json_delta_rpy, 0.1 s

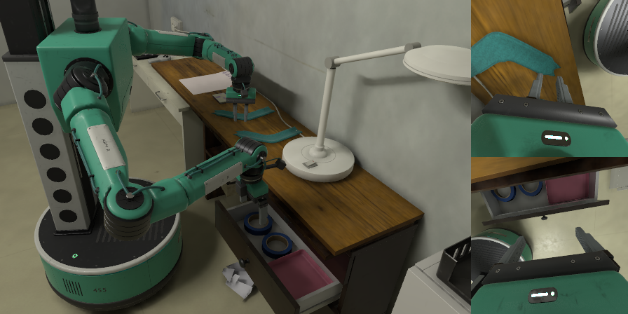R 540 -358 304, 8 4 -100, 40 -92 0, 106. L 545 116 366, 1 0 -100, -99 15 -1, 28. Camera 401 -1255 1080, 8 83 -55, 100 -8 2

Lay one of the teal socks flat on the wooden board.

{"left": {"position": {"x": -1.5, "y": 1.1, "z": -9.9}, "rotation": {"roll": 0.0, "pitch": 0.1, "yaw": -0.3}}}
